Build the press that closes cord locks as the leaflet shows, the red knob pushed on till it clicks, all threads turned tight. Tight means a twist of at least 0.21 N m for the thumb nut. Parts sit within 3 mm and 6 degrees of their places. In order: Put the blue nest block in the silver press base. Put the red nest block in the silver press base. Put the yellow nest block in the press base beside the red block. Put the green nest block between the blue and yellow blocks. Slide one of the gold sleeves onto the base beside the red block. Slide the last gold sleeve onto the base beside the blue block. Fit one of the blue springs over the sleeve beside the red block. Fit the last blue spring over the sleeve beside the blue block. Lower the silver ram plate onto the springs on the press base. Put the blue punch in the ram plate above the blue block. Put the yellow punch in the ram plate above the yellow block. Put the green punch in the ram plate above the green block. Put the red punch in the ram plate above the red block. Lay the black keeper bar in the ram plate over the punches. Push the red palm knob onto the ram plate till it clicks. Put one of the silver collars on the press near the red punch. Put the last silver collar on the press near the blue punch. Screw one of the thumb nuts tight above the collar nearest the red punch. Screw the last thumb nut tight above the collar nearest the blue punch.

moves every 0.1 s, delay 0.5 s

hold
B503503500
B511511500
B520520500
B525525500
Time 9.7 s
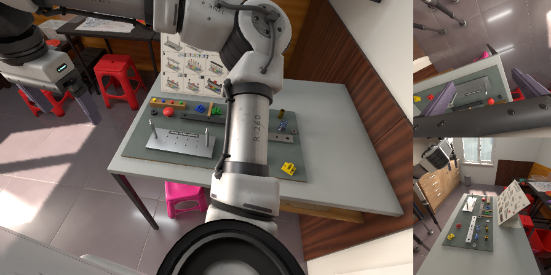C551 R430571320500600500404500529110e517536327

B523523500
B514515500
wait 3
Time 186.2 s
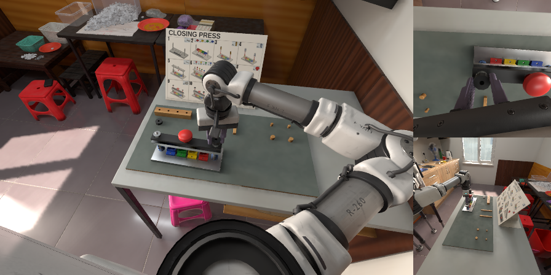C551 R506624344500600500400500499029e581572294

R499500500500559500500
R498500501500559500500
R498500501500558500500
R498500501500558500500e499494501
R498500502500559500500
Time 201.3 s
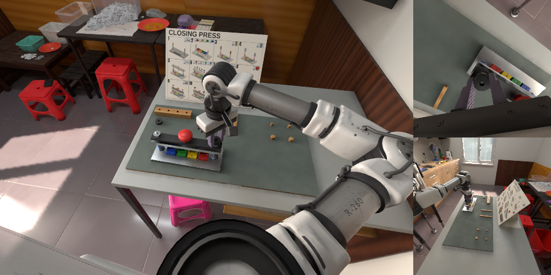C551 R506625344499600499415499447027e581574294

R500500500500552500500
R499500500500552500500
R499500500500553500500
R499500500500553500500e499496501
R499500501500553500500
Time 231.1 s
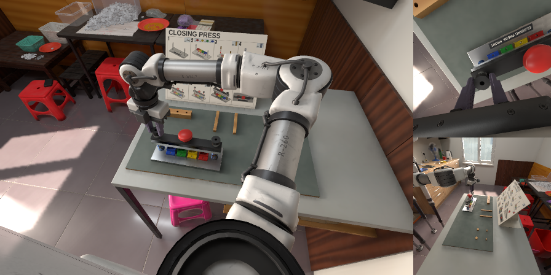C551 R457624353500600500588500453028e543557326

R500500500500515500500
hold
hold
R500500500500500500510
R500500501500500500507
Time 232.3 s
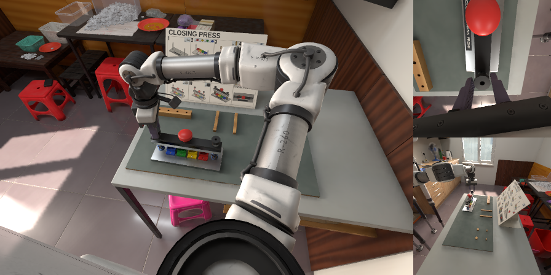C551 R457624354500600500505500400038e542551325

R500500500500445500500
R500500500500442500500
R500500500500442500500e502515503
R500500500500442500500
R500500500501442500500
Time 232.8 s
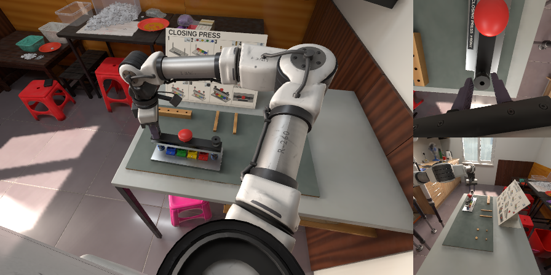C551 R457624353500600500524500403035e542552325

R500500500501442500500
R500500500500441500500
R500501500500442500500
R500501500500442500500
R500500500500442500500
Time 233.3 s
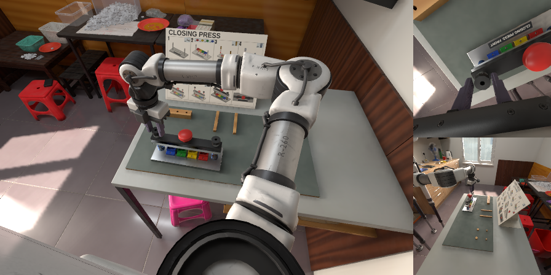C551 R457624353500600499595500468035e543558326

R500500500500442500500
R500500500500442500500e501509501
R500500500500442500500
R500500500500442500500
R500500500500441500500
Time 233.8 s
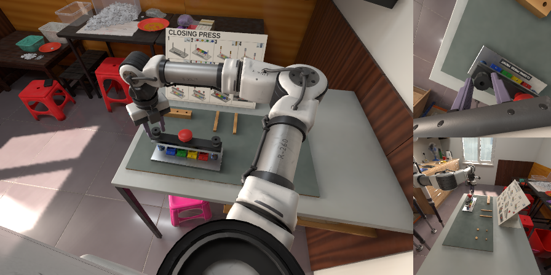C551 R457624353500600500578500563035e544562327

R500500500500441500500
R500500500500442500500
R500500500500442500500e500509501
R500500500500442500500
R500501500500442500500
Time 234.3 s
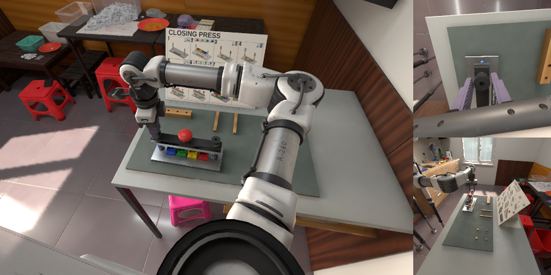C551 R457624353500600500489500599035e544566328

R500500500500442500500
R500500500500442500500
R500500500500442500500
R500500500500442500500
R500500500500442500500e501507500
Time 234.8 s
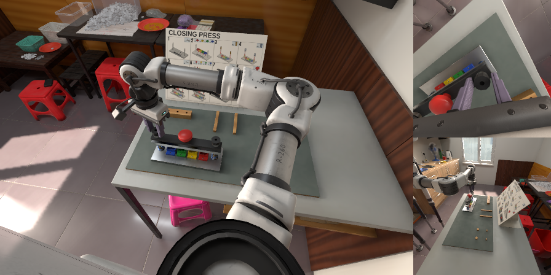C551 R457624353500600500410500543035e544570328

R500500500500445500500
R500500500500464500500
R499500500500485500500
hold
R500500500500500500484
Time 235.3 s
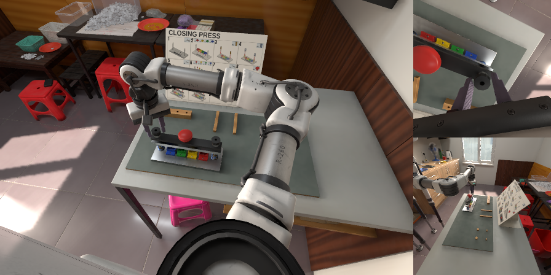C551 R457624354500600500415500447035e544571328

R500500500
hold
hold
hold
hold
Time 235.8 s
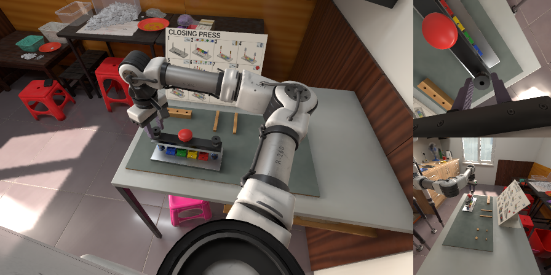C551 R457623354500600500445500417035e544572328

R500500500500504500500
R500500500500522500490
R500500500500543500500
R500500500500555500500
R500500500500558500500
R500500500500558500500
R500500500500558500500e500498500
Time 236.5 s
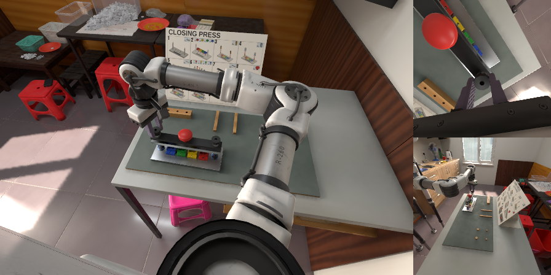C551 R457623354500600500443500418027e544572328

R500500500500558500500
R500500500500559500500
R500500500500559500500
R500500500500558500500
R499500500500558500500
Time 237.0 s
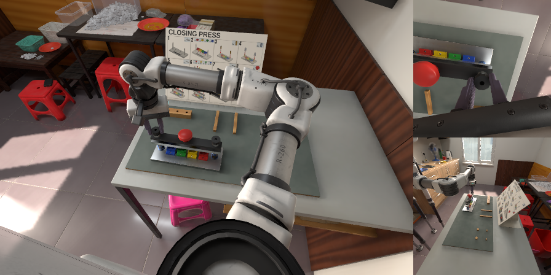C551 R457623354500600500400500490027e544570328

R499500500500558500500
R499500500500558500500
R500500500500558500500
R500500500500558500500
R500500500500558500500e501496499
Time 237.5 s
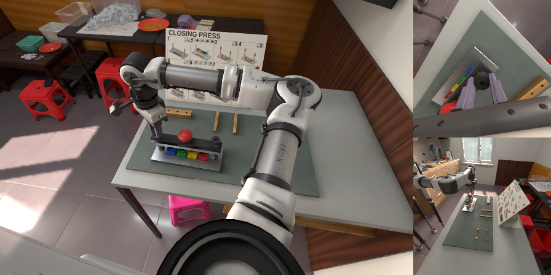C551 R457624354500600500439500579027e544568328

R499500500500558500500
R499500500500559500500
R499500500500559500500
R500500501500558500500
R500500501501558500500
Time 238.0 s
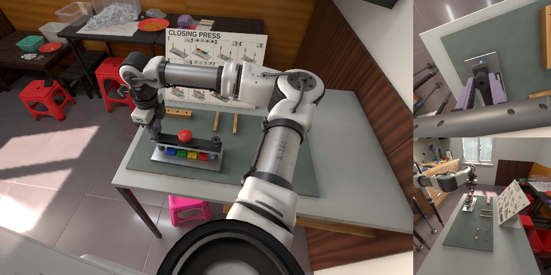C551 R457624353500600500534500594027e544565327

R500500501501558500500
R500500501500558500500e499493499
R500500501500558500500
R500500501500558500500
R500500501500559500500
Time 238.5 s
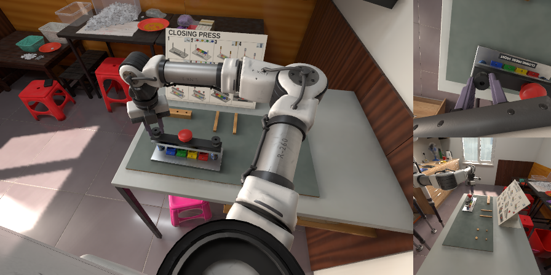C551 R457624353500600499598500521027e544561327

R500500501500559500500
R500500501500555500500
R500500500500536500500
hold
hold
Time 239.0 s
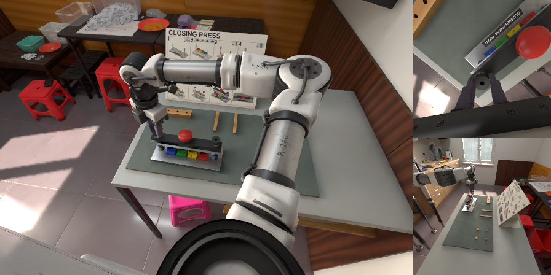C551 R457624353500600500570500429027e543557326

hold
R500500500500500500510
R500500500500500500508
hold
hold
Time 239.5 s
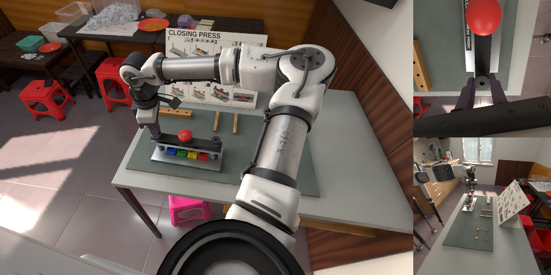C551 R457624353500600500505500400027e542552325

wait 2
R500500500500488500500
R500500500500467500500e502510502
R500500500500449500500
R500500500500443500500
R500500500500442500500
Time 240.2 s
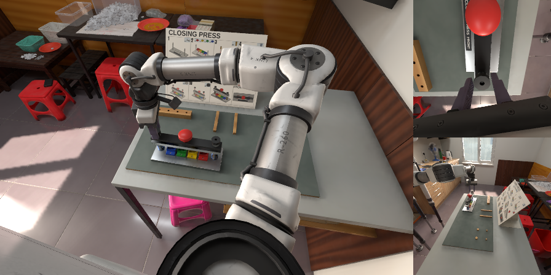C551 R457624353500600500505500400035e542552325

R500500500500442500500
R500501500500442500500
R500501500500442500500
R500500500501442500500e500512502
R500500500501442500500
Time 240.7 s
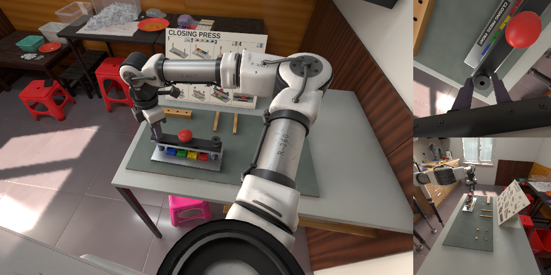C551 R457624353500600500567500426035e543556326

R500500500500442500500
R500500500500442500500
R500500500500442500500
R500500500500442500500
R500500500500442500500
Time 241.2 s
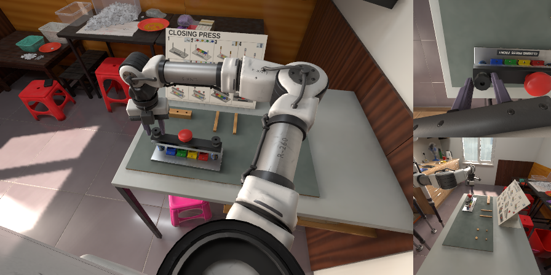C551 R457624353500600500598500518035e544561327

R500500500500442500500
R500500500500442500500e500509501
R500500500500442500500
R500500500500442500500
R500500500500442500500
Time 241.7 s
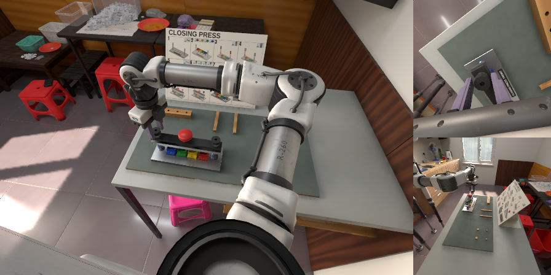C551 R457624353500600500538500593035e544564327

R500500500500442500500
R500501500500442500500
R500501500500442500500
R500500500500442500500
R500500500500442500500e499508501
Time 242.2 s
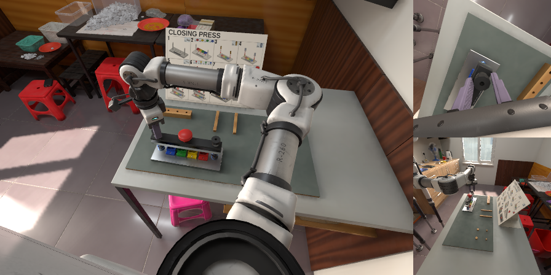C551 R457624353500600500442500582035e544568328

R500500500500442500500
R500500500500442500500
R500500500501442500500
R500500500500454500500
R500500500500476500500
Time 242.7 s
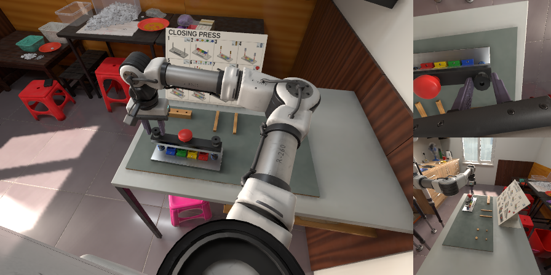C551 R457624353500600500400500495035e544570328

R500500500500493500500
hold
R500500500500500500484
hold
hold
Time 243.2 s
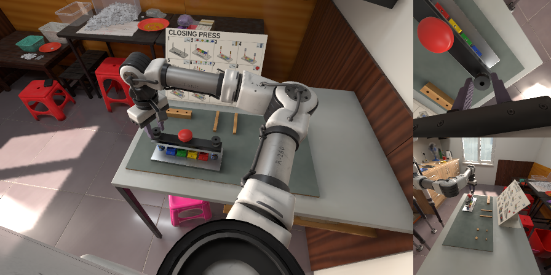C551 R457624354500600500442499419035e544573328

hold
hold
hold
R500500500500512500500
R500500500500533500500
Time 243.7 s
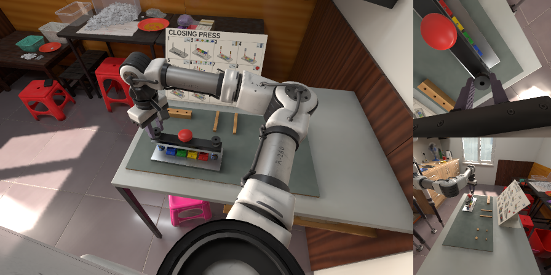C551 R457624353499600500444500417028e544573328

R500500500500550500500
R500500500500557500500e500499500
R500500500500558500500
R500500500500558500500
R500500499500558500500
R500500500500558500500
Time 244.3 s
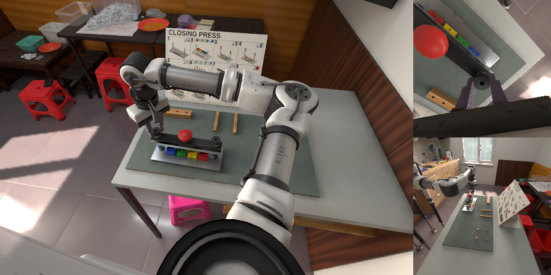C551 R457624354499600500423499437027e544572328

R500500500500558500500
R500500500500558500500
R499500500500558500500
R499500500500558500500
R499500500500557500500e500498500
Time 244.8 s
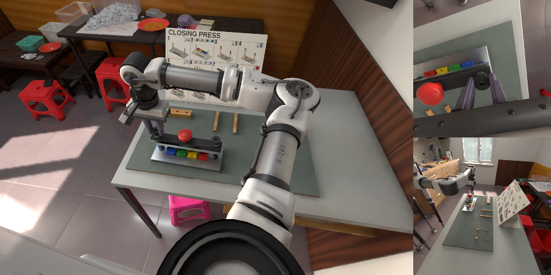C551 R457624354500600500405500531027e544570328

R499500500500557500500
R499500500500558500500
R499500500500558500500
R499500500500558500500
R499500500500558500500
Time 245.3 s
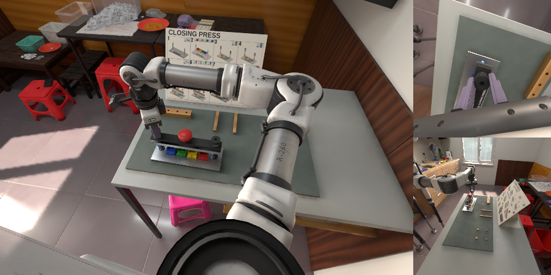C551 R457624353500600500475500597027e544567328

R499500500500558500500
R499500501500558500500
R499500501500558500500
R500500501500558500500
R500500501500557500500
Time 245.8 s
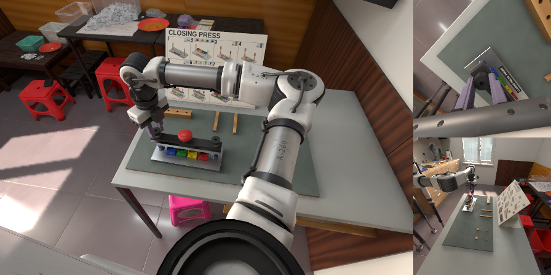C551 R457624353500600500568500574027e544565328

R500500501501558500500e500495499
R500500501501546500500
R500500501500525500500
hold
hold
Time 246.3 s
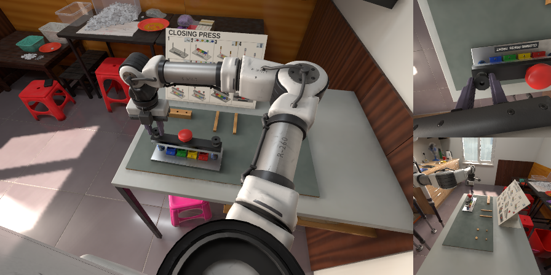C551 R457625353500600499598500483027e543560327

R500500500500501500511
hold
hold
hold
hold
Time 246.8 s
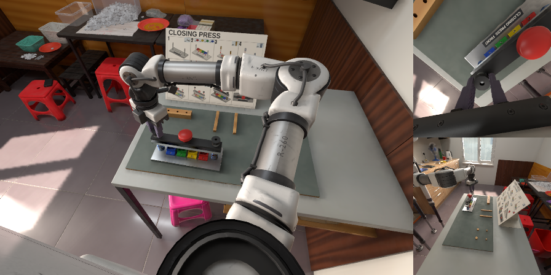C551 R457625353500600500578500437027e543559327

hold
R500498500
R500489500
R500478500500500500532
R500464500
R500456500
R500451500
R500452500
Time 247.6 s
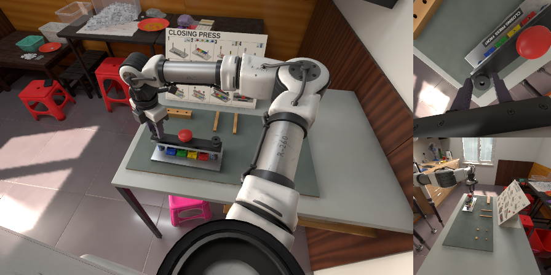C551 R457624353500600500577500436038e543558327

R500461500
R500472500
R500486500
hold
R500500500
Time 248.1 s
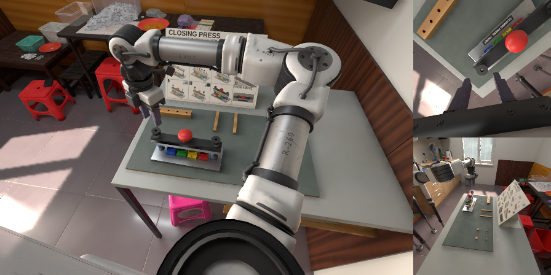C551 R457607353500600500577500436051e543550324

hold
hold
hold
hold
hold
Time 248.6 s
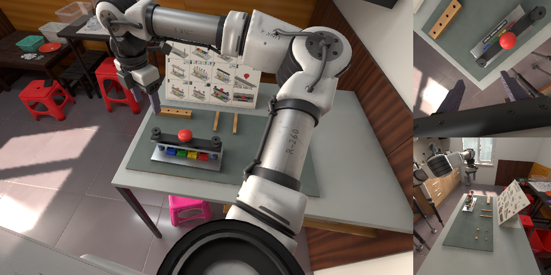C551 R457594353500600500577500436070e542544323

hold
hold
hold
hold
hold
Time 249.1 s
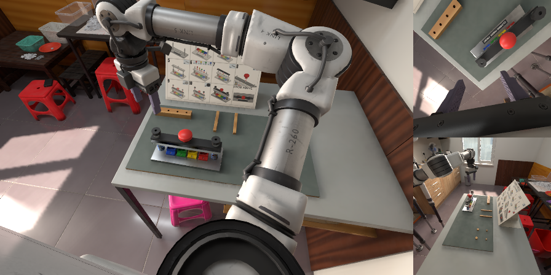C551 R457594353500600500577500436070e542544323

hold
hold
hold
hold
hold
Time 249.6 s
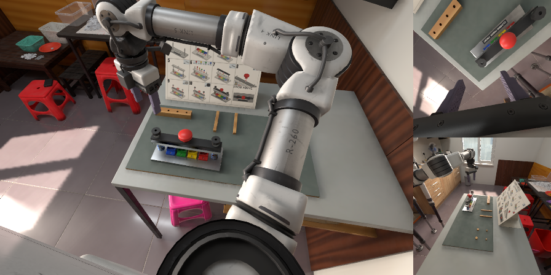C551 R457594353500600500577500436070e542544323

done
